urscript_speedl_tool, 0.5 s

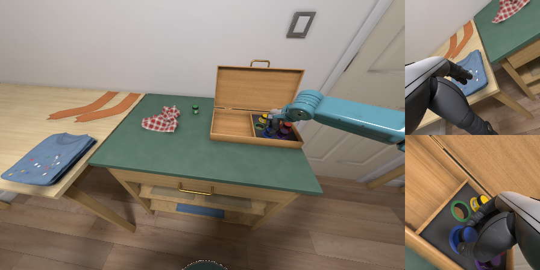R 303 412 448, 1 100 0, 14 0 99, 29, tips 15 25 124, 21 68 126, 4 69 125. L -495 268 62, 0 100 0, 12 0 -99, 96, tips 15 12 123, 21 -106 124, 4 -106 125. Base. Head -7 45. Camera 468, 0 70 71, 100 0 0

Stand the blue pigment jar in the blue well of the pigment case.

speedl(in_tool([0.000, 0.000, 0.001, 0.00, 0.00, 0.00]), a=5) # right
rq_move(161) # right
set_thumb([-0.002, -0.033, 0.005]) # right
set_index([0.002, 0.024, 0.004]) # right
set_middle([-0.001, 0.012, 0.002]) # right
speedl(in_tool([0.000, 0.000, 0.000, 0.00, 0.00, 0.00]), a=5) # left
rq_move(0) # left
set_thumb([0.000, 0.000, 0.000]) # left
set_index([0.000, 0.000, 0.000]) # left
set_middle([0.000, 0.000, 0.000]) # left
set_base([0.000, 0.000, 0.000])
set_head([0.00, 0.00])
